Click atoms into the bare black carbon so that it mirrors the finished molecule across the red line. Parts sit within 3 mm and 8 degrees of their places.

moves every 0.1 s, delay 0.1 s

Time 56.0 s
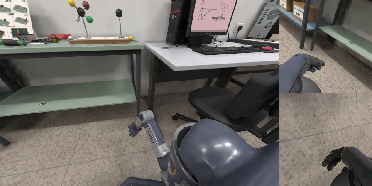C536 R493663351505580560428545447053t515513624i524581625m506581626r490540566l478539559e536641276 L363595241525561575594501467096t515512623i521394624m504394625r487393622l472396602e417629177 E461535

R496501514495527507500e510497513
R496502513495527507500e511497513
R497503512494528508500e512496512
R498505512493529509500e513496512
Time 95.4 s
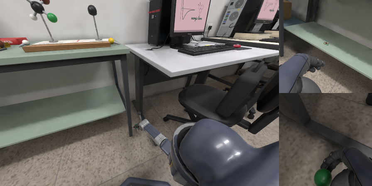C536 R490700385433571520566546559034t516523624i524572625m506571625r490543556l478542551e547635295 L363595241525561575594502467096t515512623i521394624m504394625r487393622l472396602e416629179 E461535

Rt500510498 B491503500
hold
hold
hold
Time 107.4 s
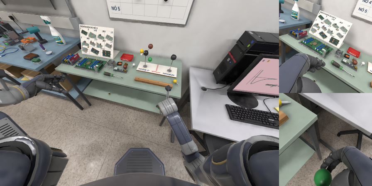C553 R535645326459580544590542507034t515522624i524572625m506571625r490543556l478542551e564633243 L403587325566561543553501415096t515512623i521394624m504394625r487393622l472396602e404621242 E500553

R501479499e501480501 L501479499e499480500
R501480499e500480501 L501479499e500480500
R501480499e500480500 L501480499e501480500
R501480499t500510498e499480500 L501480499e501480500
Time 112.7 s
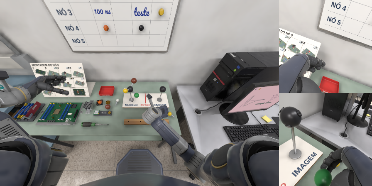C553 R533656327488591540596501526034t515522624i524572625m506571625r490543556l478542551e565633246 L403588326566561543553501415096t515512623i521394624m504394625r487393622l472396602e405622242 E500553

R497510499500493485500
R498511499500494485500
R498512500500494485500e495500502
R499514500500493486500
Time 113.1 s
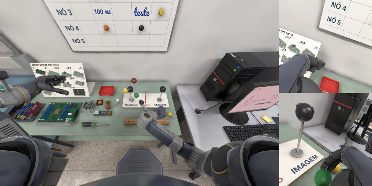C553 R532661327508592539590476537034t515522624i524572625m506571625r490543556l478542551e566632251 L403588326566561543553501415096t515512623i521394624m504394625r487393622l472396602e405622242 E500553

R500516500500495491500
R502515502
R502513502
R501511501500500500500
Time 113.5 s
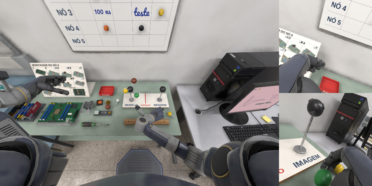C553 R532668328519589541582463543034t515522624i524572625m506571625r490543556l478542551e565632251 L403588326566561543553501415096t515512623i521394624m504394625r487393622l472396602e405622242 E500553

R501508500
R501505500
hold
R501500499
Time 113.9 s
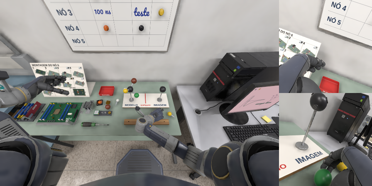C553 R532672328519589541582463543034t515522624i524572625m506571625r490543556l478542551e564632251 L403588326566561543553501415096t515512623i521394624m504394625r487393622l472396602e405622242 E500553

hold
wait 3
R502500498
hold
hold
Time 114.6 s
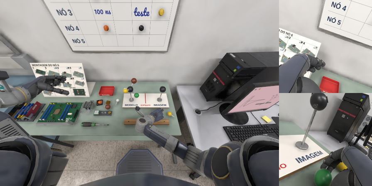C553 R532672328519589540582463543034t515522624i524572625m506571625r490543556l478542551e564632250 L403588326566561543553501415096t515512623i521394624m504394625r487393622l472396602e405622242 E500553

Rt499510498m500496499
hold
hold
Lr500502500
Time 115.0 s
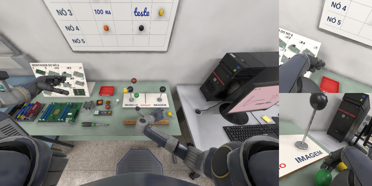C553 R532672328519589540582463543034t514522624i524572625m506571625r490543556l478542551e564632250 L403588326566561543553501415096t515512623i521394624m504394625r487393622l472396602e405622242 E500553

Li501500500m501500500r500520501l501508504
Rt502509498 Li502500500r501551487l503537506
Li502500500m502500500r502562457l507561486
Lr502541448l506553460
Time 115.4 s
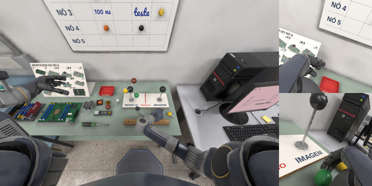C553 R532672328519589540582463543034t514522624i524572625m506571625r490543556l478542551e564632250 L403588326566561543553501415096t515512623i522395624m505394625r488418621l473409608e405622242 E500553

Lr502515463l504526456
Lr501501487l500503474
Ll500500492
Rt501507499i500496499m500497499 L504499499t500496501i500507501m500504500r500499496l501500495
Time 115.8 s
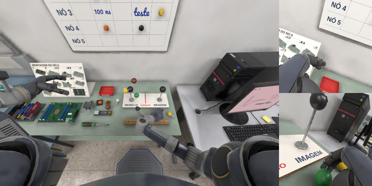C553 R532672328519589540582463543034t515522624i524572625m506571625r490543556l478542551e564632250 L403588326566561543553501415096t515512623i523394624m506394625r490460570l478461565e405622242 E500553

Rt500502500i500499500m500499500 L516503500501502503500t500488501i500515501m500512500
Rt500499500i500501500m500501500 L531507502502505506500i501514501m500512500
R501499499t500498500i500502500m500502500 L543509504502507508500t500487500i501511500m500512500
R501498499t500497500i500504500m500504500 L550511505503508510500t500488500i500511500m500512500
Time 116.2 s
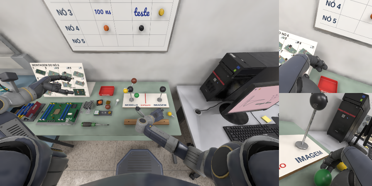C553 R532672328519589540582463543036t515521624i524572625m506572625r490543556l478542551e564632250 L410590326565564541550505414081t515502624i523408626m506404625r490460566l479461560e409624242 E500553

R501494498t500496500i500505500m500505500 L552513504504509513500t500488500i500504500m500512500
R500488497t500493500i500507500m500507500r500498504l500498503 L551513503505511514500t500494500i500504500m500505500e522510498
R499480495500499501500r500499504l500499503 L548513501505511514500t499500500i500500499e520509497
R501473495499499502500r500498507l501498506e506499501 L544513500505511514500t500493500i500505500m500503500r500500499l500499499e521508497
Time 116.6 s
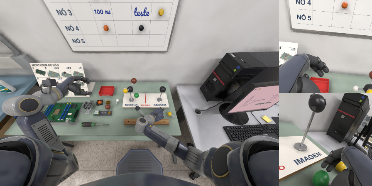C553 R532670327519590540582463543046t514517624i524578625m506578625r490542557l478542551e564632250 L431596329558573536535518408057t515489624i524416626m506417625r490460566l479461560e419629243 E500553

R512475496498498503500l501500504e518495504 L539511499505510513500t500498500i500502500m500503500r499500500l500499500e520506497
R522481498497497504500r500500503l500500503e531492505 L533510499505509511500t501492499i500505500m500505499r500500499l500500499
R531484499496496505500r500500502l500500502 L532510498504508511500t500501500i500499500m500501500r500500501l500501500
R541483500495495507500r500500502 L535512497505509512500t500502500i500499500m500499500
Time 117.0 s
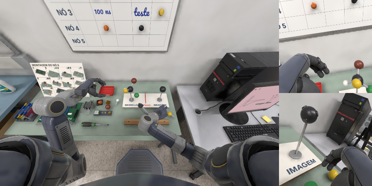C553 R536659326513591538582468547053t514513624i524581625m506581625r490541563l478540557e572630251 L448602329548581534516530406050t515485624i524420625m506420625r490460566l479461559e428632241 E500553

R549482500495493507500 L537513497506510513500l500500501
R550480500495492505500r500500502l500500501 L537513496506511514500
R548477502496493502500 L536513496506511514500
R545474504499493498500l501499501 L534514496506510514500
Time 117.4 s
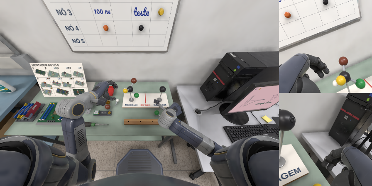C553 R555652326501595532579480557053t515513624i524581625m506581625r490541565l478540558e596619248 L463608328536587534494538408053t515487624i524419625m506419625r490460567l479461560e439634238 E500553

R543473504502493494500e536463485 L534515495506510514500
R543474503504494491500e534460485 L534515495506511514500
R544476501505495489500e527462480 L533515495507511514500e526496481
R544478498506496488500e520466474 L533516495507510514500e524494479
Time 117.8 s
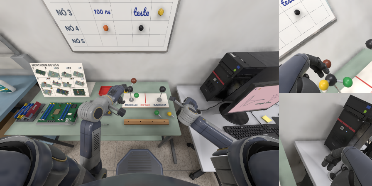C553 R573642328504594533573475564053t515513624i524581625m506581625r490541566l479539559e612603241 L477614327524590537474542413053t515487624i524419625m506419625r490460567l479461560e451633231 E500553

R542479496507497488500e514468472 L533516494507510513500
R536483496506498490500 L532517494507511513500
R525487497504498492500 L532518495507510513500
R512493498 L532519495507510513500
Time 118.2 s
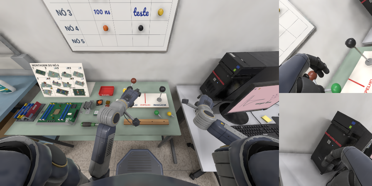C553 R594632328518589542562456565053t515513624i524581625m506581625r490541566l479539559e618589229 L493622326509589544448542425053t515487624i524419625m506419625r490460567l479461560e457631224 E500553

L533521494507511513500
L534522493508511513500e498499495
L535523493508510513500e500499497
L536525492508510513500e500500501
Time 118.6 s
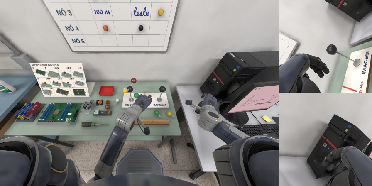C553 R598630328521587544560453565053t515513624i524581625m506581625r490541566l479539559e619586226 L508631324498585553429537440053t515487624i524419625m506419625r490460567l479461560e456631221 E500553

L537527492508510513500
L539529492508510512500
L536530494507509511500
L527529497505508508500
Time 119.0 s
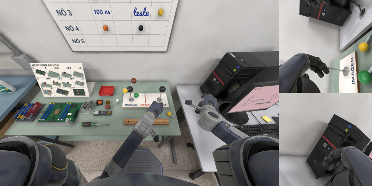C553 R598630328521587544560453565053t515513624i524581625m506581625r490541566l479539559e619587226 L525644321491577564414526456053t515487624i524419625m506419625r490460567l479461560e458631221 E500553

L517527500504505505500
L506524503502502502500
L499518504
L497508503500500500500
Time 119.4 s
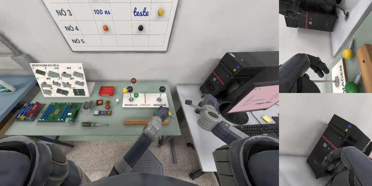C553 R598630328521587544560453565053t515513624i524581625m506581625r490541566l479539559e619587227 L533654321489572569409520464053t515487624i524419625m506419625r490460567l479461560e463630221 E500553

hold
hold
hold
hold
R498499500
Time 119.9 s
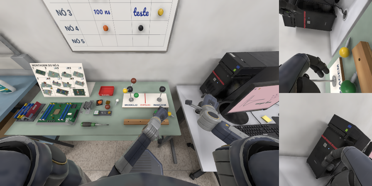C553 R598630328521587544560453565053t515513624i524581625m506581625r490541566l479539559e619587227 L533658323489572569409520464053t515487624i524419625m506419625r490460567l479461560e463630222 E500553

L498499499
R498499499
hold
L499499498
hold
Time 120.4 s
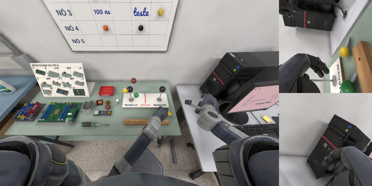C553 R597630328521587544560453565053t515513624i524581625m506581625r490541566l479539559e619587227 L533658323489572569409520464053t515487624i524419625m506419625r490460567l479461560e463630222 E500553

L499504501500502500500
L498517506500504500500
L497526510500506500500
L497527509500506499500
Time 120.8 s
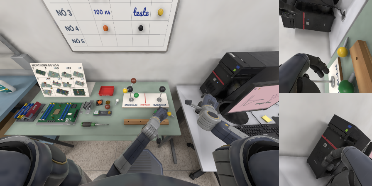C553 R597630328521587544560453565053t515513624i524581625m506581625r490541566l479539559e619587227 L533661324490572569408520467053t515487624i524419625m506419625r490460567l479461560e461631224 E500553

L497523507500505499500
R499499499 L498515504
L498508501
L500502499
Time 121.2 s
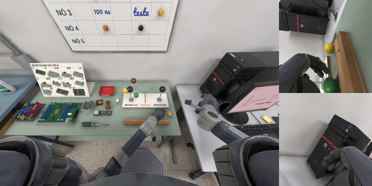C553 R597630328521587544560453565053t515513624i524581625m506581625r490541566l479539559e619587227 L532671327495572569406520473053t515487624i524419625m506419625r490460567l479461560e458632229 E500553

hold
hold
hold
L499501501t500493500i500507500m500506500
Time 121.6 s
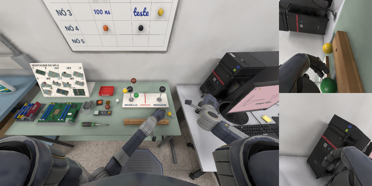C553 R597630328521587544560453565053t515513624i524581625m506581625r490541566l479539559e619587227 L532672327496572569406520473053t515487624i524419625m506419625r490460567l479461560e458632229 E500553

L499502503t500488500i500512500m500512500
Lt500488500i500512500m500512500
Lt500490500i500505500m500510500
Lt500499500i500501500m500500499r500500499
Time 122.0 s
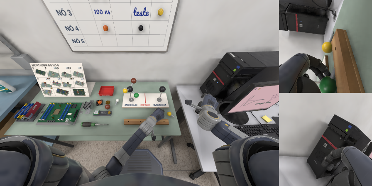C553 R597630328521587544560453565053t515513624i524581625m506581625r490541566l479539559e619587227 L532673328496572569406520473035t515479625i524429626m506429626r490460567l479461560e458632229 E500553

Lt501493499i499503499m500502499r500500498l500500498
Lt501488497i499506498m500504498r500500497l501500497
Lt501486496i499507498m500506498r500500497
L499497498t501485496i499509498m500508498r500500497l501499497
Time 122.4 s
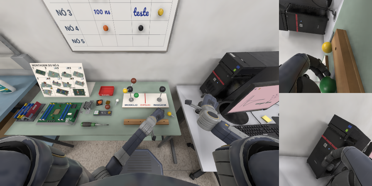C553 R597630328521587544560453565053t515513624i524581625m506581625r490541566l479539559e619587227 L532673328496572569406520473034t515478624i524429625m506429625r490460564l479461558e458632229 E500553

L499493497r500500497
L499487496t501486497r500500497l501500498
L499481495r500500497l500500498
L499477494
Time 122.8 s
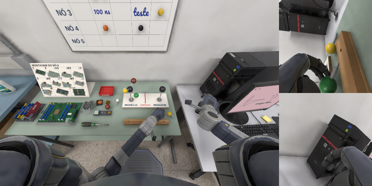C553 R597630328521587544560453565053t515513624i524581625m506581625r490541566l479539559e619587227 L532669327496572569406520473033t515478624i524429625m506430625r490460561l479460555e457632229 E500553

L500476493r500499497l500500498
L500485495
L499495498r500499498l500499498
L499499499
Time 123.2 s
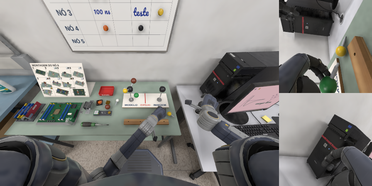C553 R597630328521587544560453565053t515513624i524581625m506581625r490541566l479539559e619587227 L532661326496572569406520473033t515478624i524429625m506430625r490459558l479460553e456632229 E500553

Lr499499499
L498499499
L492494502r500499499l500499499
L484488507
L474486513500499499500
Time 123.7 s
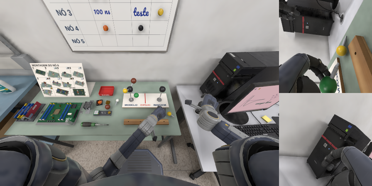C553 R597630328521587544560453565053t515513624i524581625m506581625r490541566l479539559e619587227 L531660326496572569406520473033t515478624i524429625m506430625r490458557l478459551e454633229 E500553

L467487517499498497500
L471490516498494492500
L480493511498491487500e469500516
L486493508498489485500e472499515
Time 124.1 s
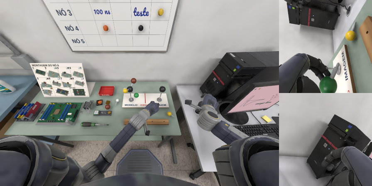C553 R597630328521587544560453565053t515513624i524581625m506581625r490541566l479539559e619587227 L519655333497573568409526468033t515478624i524429625m506430625r490458556l478458551e444634235 E500553

L487493507497489485500e481498508
L490493506498489485500
L489493507498488485500
L491493507498488485500
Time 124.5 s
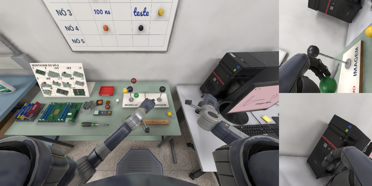C553 R598630328521587544560453565053t515513624i524581625m506581625r490541566l479539559e619587227 L515652336502575566421542455033t515478624i524429625m506430625r490458556l478458551e435633239 E500553

L492492507498487486500
L493491507499487486500
L495490507499487486500
L497490507499486487500
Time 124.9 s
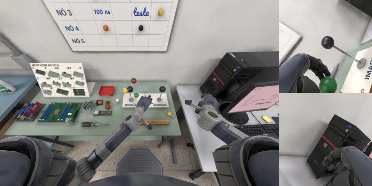C553 R598630328521587544560453565053t515513624i524581625m506581625r490541566l479539559e619587227 L511649339507576564442555440033t515478624i524429625m506430625r490458556l478458551e435633238 E500553

L498490506499486488500
L500490507499486488500
L503492508499485488500
L506497508500484489500
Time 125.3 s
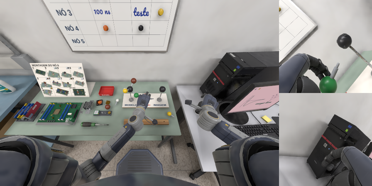C553 R598630328521587544560453565053t515513624i524581625m506581625r490541566l479539559e619587227 L510645343508576565471564429033t515478624i524429625m506430625r490458556l478458551e443634236 E500553

L509503507500484490500
L511508504500484491500e538494497
L511510502500483492500
L511511502501482493500e543488498
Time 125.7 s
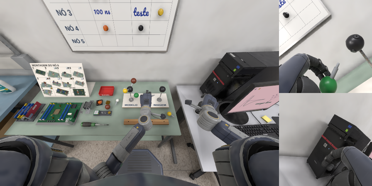C553 R597630328521587544560453565053t515513624i524581625m506581625r490541566l479539559e619587227 L514646347504575566499566425033t515478624i524429625m506430625r490458556l478458551e460632233 E500553

L513512502501482494500e546485501
L516512503500483495500e548480507
L518508505500484496500e547476513
L516499506500488498500e539477513
